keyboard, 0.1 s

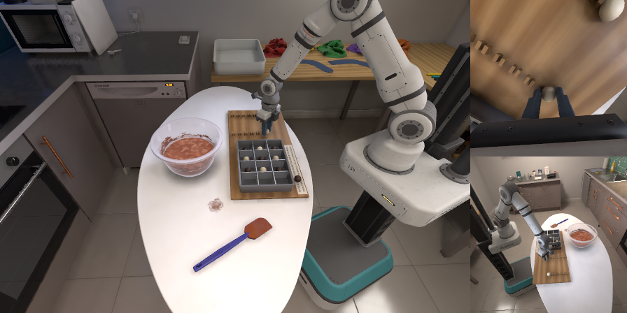R 149 657 869, 1 100 0, 68 0 73, 26. Base. Camera 688, 0 69 73, 100 -1 0

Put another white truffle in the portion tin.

> r9 x1
